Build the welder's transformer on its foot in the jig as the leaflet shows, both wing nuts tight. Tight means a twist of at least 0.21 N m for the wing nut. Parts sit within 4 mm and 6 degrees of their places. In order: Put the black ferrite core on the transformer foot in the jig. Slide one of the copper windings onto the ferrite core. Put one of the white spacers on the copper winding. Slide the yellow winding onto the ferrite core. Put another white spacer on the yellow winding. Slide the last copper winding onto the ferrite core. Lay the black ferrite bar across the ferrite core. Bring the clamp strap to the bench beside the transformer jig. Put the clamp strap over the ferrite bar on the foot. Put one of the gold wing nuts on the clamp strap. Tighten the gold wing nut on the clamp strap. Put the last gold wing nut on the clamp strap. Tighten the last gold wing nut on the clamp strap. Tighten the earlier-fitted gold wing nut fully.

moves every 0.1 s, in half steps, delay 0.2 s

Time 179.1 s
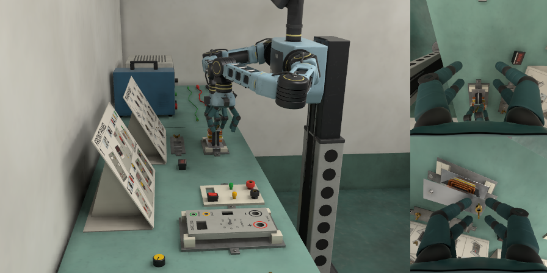C518 R513629685499600498546499411022t519481631i519519631m481519631r481481631e510576761 L515617638496600500401496489055t519536631i519465631m481465631r481536631e566570581

R504500502500502500500t500505500m500495500r500504500
Rt500505500i500495500m500495500r500504500
R502498502500506500500t500505500i500495500m500495500r500504500
R502498502500528500500t500505500i500495500m500495500r500504500e498496500
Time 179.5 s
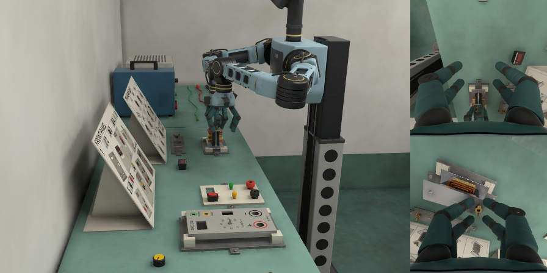C518 R513629685499600498545499411009t519488631i519513631m481513631r481486631e510576761 L515617638496600500401496489055t519536631i519465631m481465631r481536631e566570581

R502500502500556500500t500505500i500495500m500495500r500504500
R502500502500588500500t500505500i500495500m500495500r500504500
R502498502498612500500t500500499i500495500m500499500r500504500
R502498502498626500500t500499499r500504500
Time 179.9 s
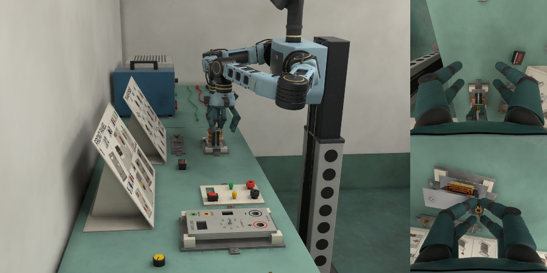C518 R513629684499600499519499402000t519492632i519508631m481509631r481490631e510576761 L515617638496600500401496489055t519536631i519465631m481465631r481536631e566571581

R502500502500632500500i500501500r500504501
R502500502500634500500t500504499i500497498m500494498r500502499e504510498
R502500502500634500500t500508497i500491495m500488495r500507496
R502498502500634500500t500512496i500485493m500482492r500512493
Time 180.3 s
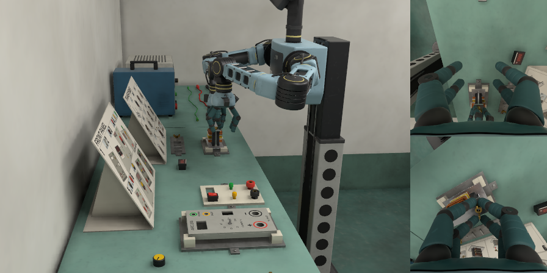C518 R512629683498600500446499416000t519490631i519506631m481510632r481494631e510578761 L515617638496600500401496489055t519536631i519465631m481465631r481536631e566571581

R502498502500634500500t500511495i500485492m500483491r500514492
R502498502498634500500i500486493e502514500
R504498502498632500500m500483491
R504496504500632500500r500512494
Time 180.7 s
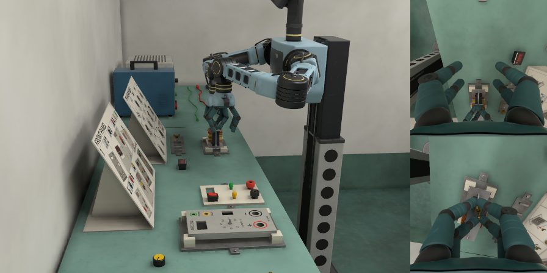C518 R511630683499600501401499489000t520493630i519501629m481508631r481496629e511581761 L515617638496600500401497489055t519536631i519465631m481465631r481536631e567570581

R504496502500634500500
R504496502500634500500
R504496502500630500500
R504496500500606500500e504512496
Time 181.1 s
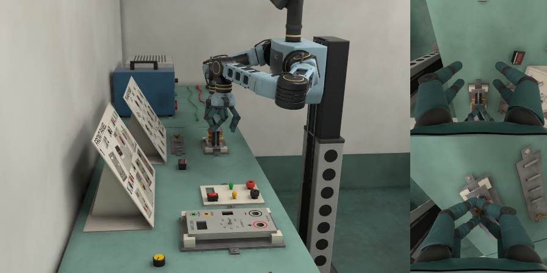C518 R510630684500600502422499563000t520493630i519501629m481508631r481496629e512584761 L515617638496600500401496489055t519536631i519465631m481465631r481536631e567571581

R504496500500578500500
R504496500500546502500
hold
hold
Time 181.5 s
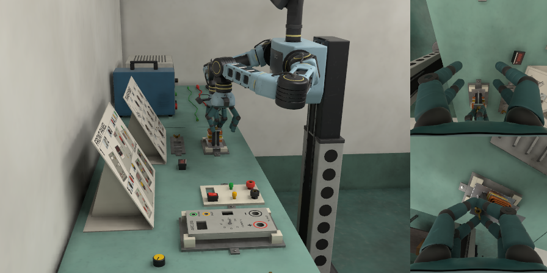C518 R510630685501600501457499590000t520493630i519501629m481508631r481497629e512586760 L515617638496600500401496489055t519536631i519465631m481465631r481536631e567571581

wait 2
Rr500510495
Rt499503498i500498498m500491495r500502498
Rt499490500i500513501m500506498r500488501
Rt499483501i500523502m500516500r500479502
Rt499482501i500523502m500517500r500479502
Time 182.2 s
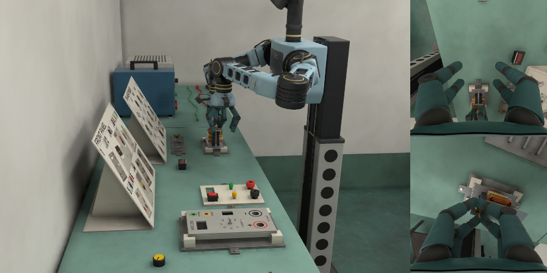C518 R510630685500600502459499591000t520492630i519502629m481509631r481496629e512586760 L515617638496600500401497489055t519536631i519465631m481465631r481536631e567571581

Ri500515501r500486501
Rt500496500m500506500
hold
hold
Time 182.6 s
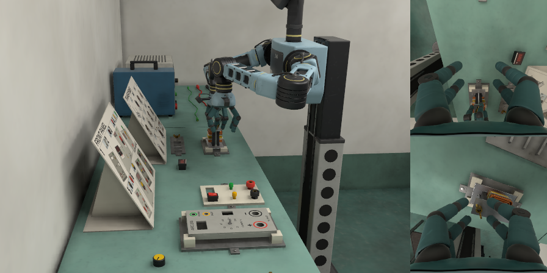C518 R510629685500600501458499591035t519474631i519524631m481526631r481475631e512586760 L516617638496600500401496489055t519536631i519465631m481465631r481536631e566571581

hold
R504498502500492500500
R504498502500456500500
R504498502500414500500
R502500502500384500500
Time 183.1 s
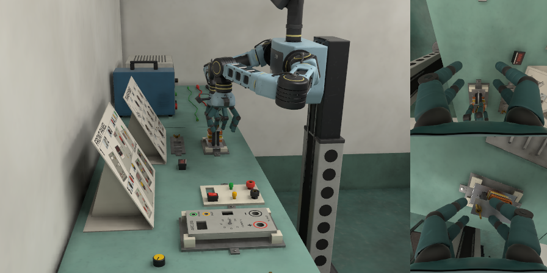C518 R510629685501600502455499589036t519474631i519526631m481526631r481474631e512586760 L515617638496600500401496489055t519536631i519465631m481465631r481536631e566571581

R500500502500372500500
R500498502500368500500e494476502
R502498502500368500500
R502498502500366500500
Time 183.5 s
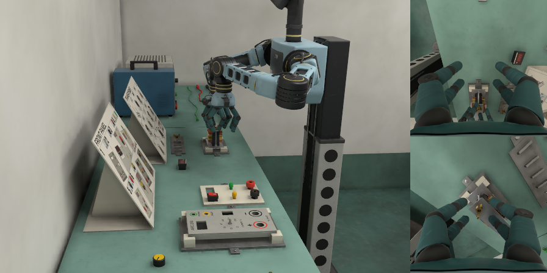C518 R511629683499600502406499534036t519474631i519526631m481526631r481474631e511583761 L515617638496600500401496489055t519536631i519465631m481465631r481536631e566571581

R502500502500366500500
R502500502500366500500
R502498504500368500500e494480502
R502498502500368500500
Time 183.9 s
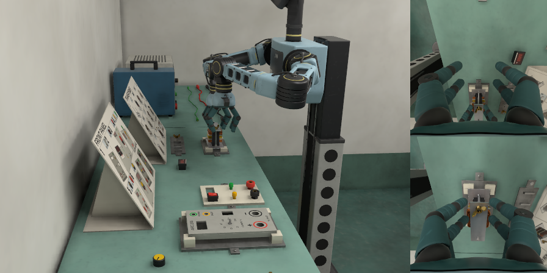C518 R512629683498600501406499466036t519474631i519526631m481526631r481474631e511580761 L515617638496600500401497489055t519536631i519465631m481465631r481536631e566570581

R502498502500368500500
R502498502500366500500
R502498502500366500500
R502500502500366500500e498484500
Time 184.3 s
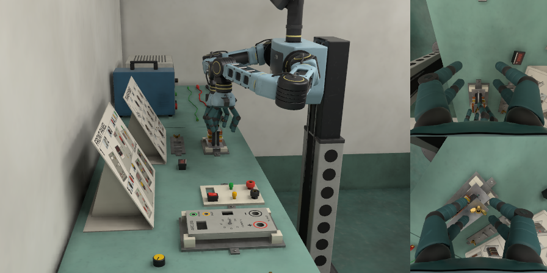C518 R513629683498600499458499409036t519474631i519526631m481526631r481474631e510577761 L515617638496600500401496489055t519536631i519465631m481465631r481536631e566571581

R500500502500368500500
R500500502500368502500
R502498502500368502500
R502500502500366500500
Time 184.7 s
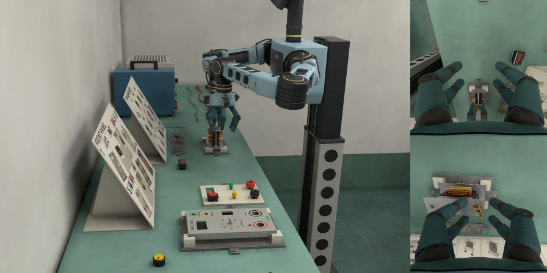C518 R513629684499600498535499407036t519474631i519526631m481526631r481474631e510575761 L515617638496600500401496489055t519536631i519465631m481465631r481536631e566571581

R502500502500366500500
R502498502500366500500e498486498
R502498502500368502500
R502498502500368502500
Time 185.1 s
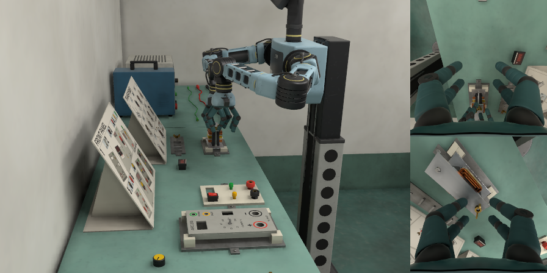C518 R513630685501600498595498469036t519474631i519526631m481526631r481474631e509574761 L515617638496600500401496489055t519536631i519465631m481465631r481536631e566571581

R504498502500368502500
R502498502500366500500
R502498502500366500500e498488498
R502500502500366502500 Le498500500
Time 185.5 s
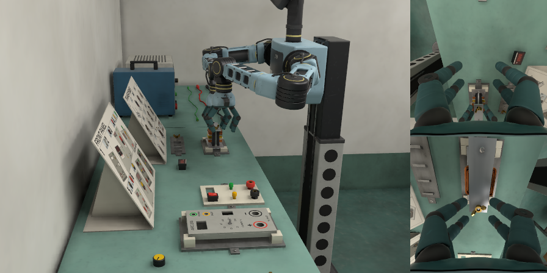C518 R512629686502600499589499546036t519474631i519526631m481526631r481474631e509572761 L515617638496600500401496489055t519536631i519465631m481465631r481536631e566571581

R504500502500372502500
R510498500500396502500
R520500501500422500500
R526500501500442500500
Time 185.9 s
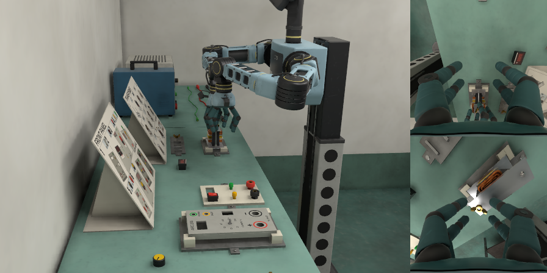C518 R511629685502600500534499594036t519474631i519526631m481526631r481474631e509570761 L515617638496600500401496489055t519536631i519465631m481465631r481536631e566571581

R528500503500454500500
R520500503500470500500
R512498504500484500500
hold
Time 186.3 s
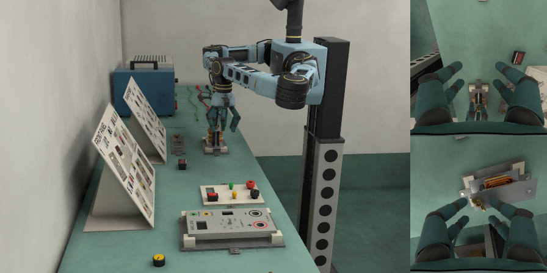C518 R515629685501600501507499600036t519474631i519526631m481526631r481474631e509570760 L515617638496600500401496489055t519536631i519465631m481465631r481536631e566571581

R502498502
hold
hold
R500500502t500512500i500488500m500488500r500512500
R500502504
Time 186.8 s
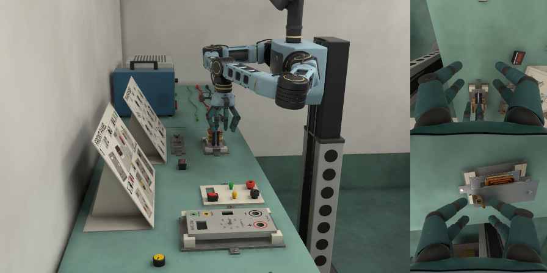C518 R515629685501600501502499600036t519474631i519526631m481526631r481474631e509570760 L515617638496600500401496489055t519536631i519465631m481465631r481536631e566571581

Rt500509500i500492500m500491500r500509500
R500502504500504500500t500504499i500494498m500493498r500506498
R502502500500516500500t500502500i500497500m500497500r500503500
R502500498500532500500t500504499i500494498m500494498r500506498
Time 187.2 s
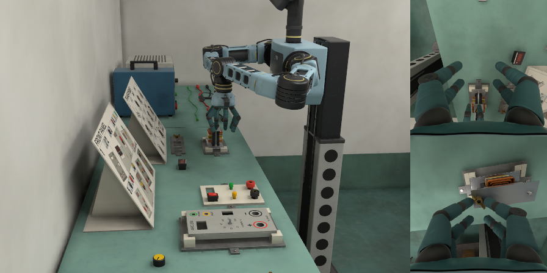C518 R515630685501600501502499600015t519485631i519516631m481516631r481484631e509570761 L515617638496600500401496489055t519536631i519465631m481465631r481536631e566571581

R502500496500542500500t500501501i500499501m500499501r500501501
R500498494500548500500t500503499i500496499m500496499r500503499
R500498494498548500500t500507497i500491497m500492497r500508497
R498500494498548500500i500491496m500491496
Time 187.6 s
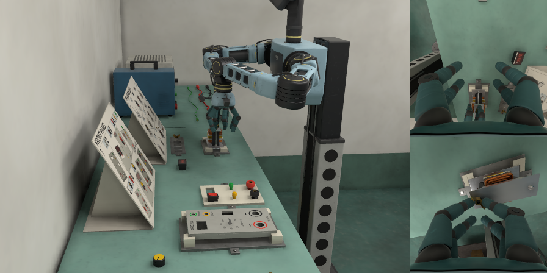C518 R515630685502600501520499598011t519486631i519513631m481512631r481488630e509571760 L515617638496600500401496489055t519536631i519465631m481465631r481536631e566571581

R498500494500548500500t500506498i500492497m500495498r500505498
R498498494500548500500t500503500i500496499m500501501r500498501
R498498496500550500500
R496500496500550500500
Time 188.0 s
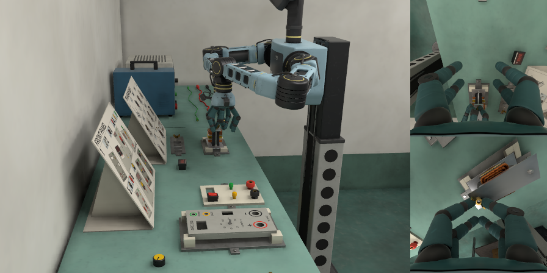C518 R515630683502600500551499586009t519488631i519513631m481507629r481493629e509572758 L515617638496600500401496489055t519536631i519465631m481465631r481536631e566571581

R496500496500548500500t500502499i500497499m500502501r500498501
R496500496500548500500t500501499r500498501
R496500498498548500500i500498500m500503501r500497501e500496496
R496500498498548500500
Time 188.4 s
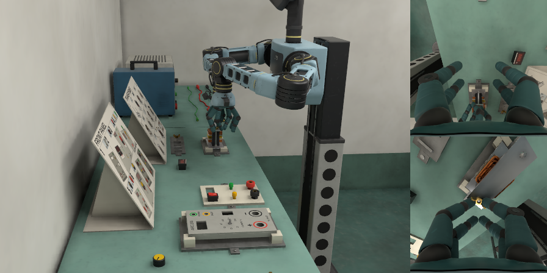C518 R514630683502600500571499570010t519488631i519513631m481508630r481491630e509573757 L515617638496600500401496489055t519536631i519465631m481465631r481536631e566571581

R494500498500548500500t500501500i500499500
R494500498500548500500m500502500
R494500498500548500500r500499500
R494500500500548502500
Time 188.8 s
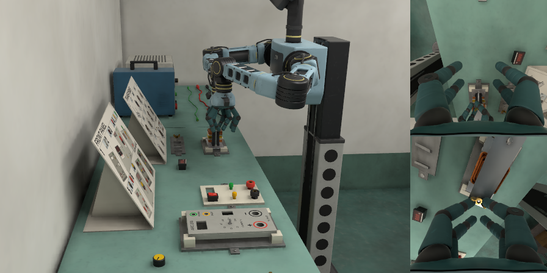C518 R514630682502600499590499544010t519487631i519514631m481511630r481489630e509572757 L516617638496600500401496489055t519536631i519465631m481465631r481536631e566570581

R494500500500548502500
R494500500500550500500r500499501
R492500500498550500500
R492500502498548500500
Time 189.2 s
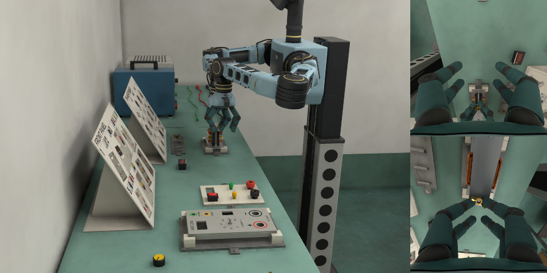C518 R513630681501600499598499520011t519487631i519514631m481512630r481488630e509573756 L515617638496600500401496489055t519536631i519465631m481465631r481536631e566570581

R494500502500548500500
R494500502500548500500
R494500502500548500500
R494498504500548500500
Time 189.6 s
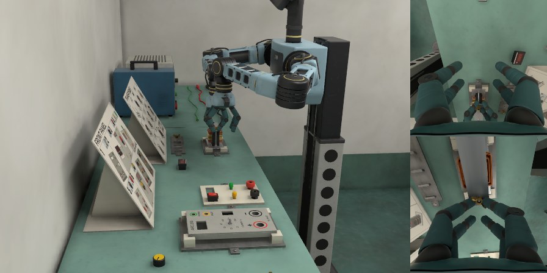C518 R512630681501600498600499491011t519487631i519514631m481512630r481487631e510574757 L516617638496600500401496489055t519536631i519465631m481465631r481536631e566570581

R494498504500548500500
R494500504500548500500e500498504
R494500504498548500500
R494500506498550500500
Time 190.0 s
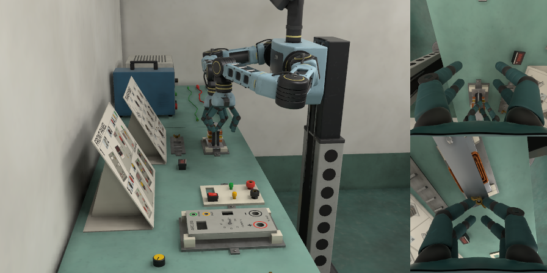C518 R511630681501600498592499460011t519487631i519514631m481512630r481487631e510574757 L515617638496600500401496489055t519536631i519465631m481465631r481536631e566570581

R496500506500550500500
R496498506500548500500
R496498506500548500500
R496498508500548502500
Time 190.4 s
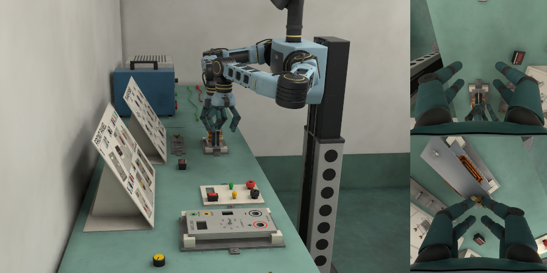C518 R510630682500600498578498438011t519487631i519514631m481512630r481487631e510574758 L516617638496600500401496489055t519536631i519465631m481465631r481536631e566570581

R496500508500548502500
R496500508500548500500
R496500508500548500500
R498500510500550500500e498498508
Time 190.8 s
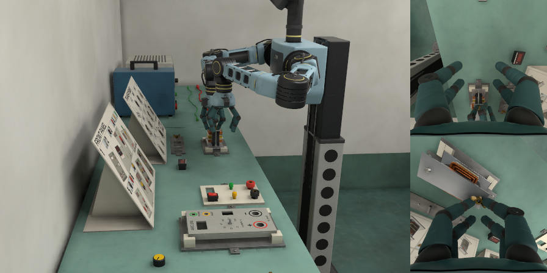C518 R509630682499600498554499416011t519487631i519514631m481512630r481487631e510575759 L516617638496600500401496489055t519536631i519465631m481465631r481536631e566570581

R498500510500550500500
R498500510500548500500
R498498510500548500500
R500500510500548500500
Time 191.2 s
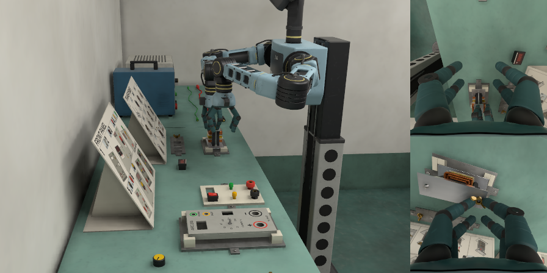C518 R508630683499600498528499404011t519487631i519514631m481512630r481487631e509575760 L516617638496600500401496489055t519536631i519465631m481465631r481536631e566571581

R500500510498548500500
R500500510498548500500
R502498510500548500500
R502498510500548500500
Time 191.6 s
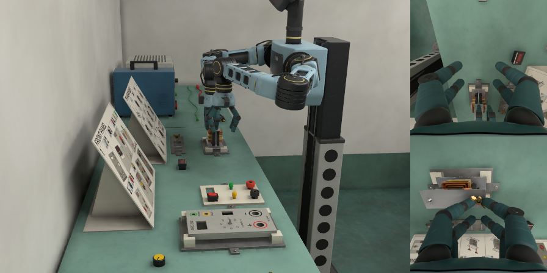C518 R508630684498600498499498400011t519487631i519514631m481512630r481487631e509576762 L515617638496600500401496489055t519536631i519465631m481465631r481536631e566571581

R504500510500550500500
R504500510500546500500
R502500508500532500500
hold
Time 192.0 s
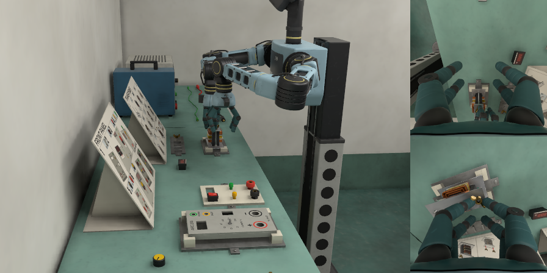C518 R508630685498600499471498404011t519487631i519514631m481512630r481487631e510577763 L515617638496600500401496489055t519536631i519465631m481465631r481536631e566571581

R502500502500506500500
hold
R500500502
hold
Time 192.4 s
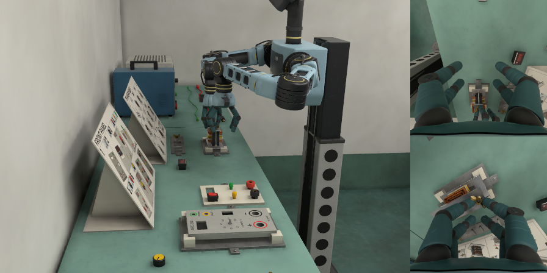C518 R508630685498600499464499407011t519487631i519514631m481512630r481487631e510578763 L516617638496600500401496489055t519536631i519465631m481465631r481536631e566571581

hold
R502500504500516500500
R504500508500534500500
R506500510500546500500
R506498510500548500500e502498506
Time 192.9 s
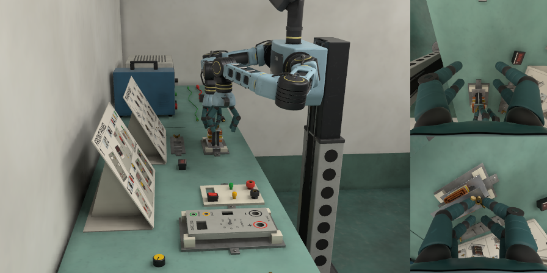C518 R508630685498600499460499409011t519487631i519514631m481512630r481487631e510578763 L516617638496600500401496489055t519536631i519465631m481465631r481536631e566571581

R506498508500548500500
R506500508500550500500
R506500508500550500500
R506498508500550500500
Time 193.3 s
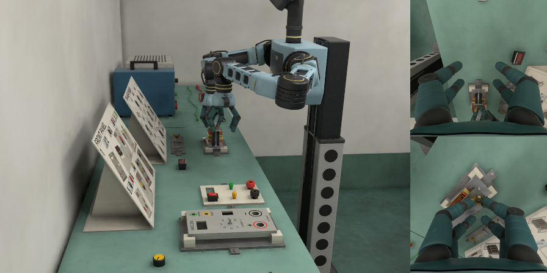C518 R509630687498600500433499426011t519487631i519514631m481512630r481487631e510578765 L516617638496600500401497489055t519536631i519465631m481465631r481536631e566570581

R508498506500548500500
R508500506500550500500
R508500506500550500500
R508500506500550502500
